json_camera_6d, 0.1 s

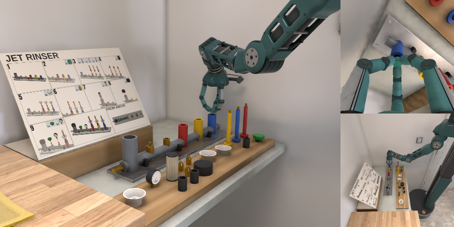R 166 -20 1253, -6 95 30, -56 21 -80, 11, tips 0 -14 151, 12 7 151, -12 7 151. Base. Camera 382, 0 -97 -25
{"arm": {"position": [0.166, -0.020, 1.253], "rotation": [0.828, 0.211, -0.520, -0.558, 0.215, -0.801], "gripper": 0.011, "thumb": [0.000, -0.014, 0.151], "index": [0.012, 0.007, 0.151], "middle": [-0.012, 0.007, 0.151]}, "base": [0.000, 0.000, 0.000]}

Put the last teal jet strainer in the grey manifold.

{"arm": {"position": [0.165, -0.013, 1.255], "rotation": [0.827, 0.212, -0.520, -0.559, 0.215, -0.801], "gripper": 0.015, "thumb": [0.000, 0.009, 0.137], "index": [-0.017, -0.010, 0.128], "middle": [0.017, -0.010, 0.128]}, "base": [0.000, 0.000, 0.000]}
